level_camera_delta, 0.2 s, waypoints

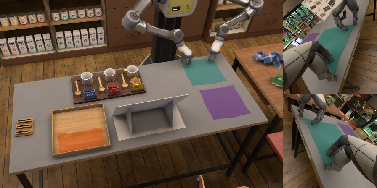R 385 1395 1605, 1 100 -1, 77 -2 -63, 27, tips 13 19 135, 24 62 135, 7 63 135, -11 44 71. L 581 1395 1654, 0 100 -2, 41 2 91, 43, tips 11 -3 134, 25 -63 136, 7 -63 135, -11 -43 71. Base. Camera 2231, 3 74 67, 100 -3 0

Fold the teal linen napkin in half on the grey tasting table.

R500502500500499500473t506535494i500500500m499501500r500500500 L500501501500501500501t500500500i500499500m500500500r500500500 B500500500
